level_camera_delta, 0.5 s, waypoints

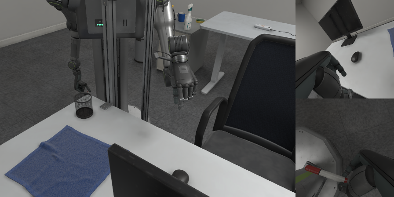R -426 1083 1638, 77 63 -7, -64 75 -16, 4, tips 18 41 147, 19 71 149, 8 54 75, -12 51 66, -26 50 60. L 154 575 813, 3 98 -17, -18 17 97, 24, tips 18 -27 148, 18 -84 149, 7 -52 88, -12 -48 79, -25 -46 71. Camera 1482, 3 56 82, 100 -5 0

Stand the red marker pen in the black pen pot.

R500467501500500500496t501508498i501492498m500499501r500500500l501499501 L500468500500500500499t500500499i500500500m500500500r500500500l500500500
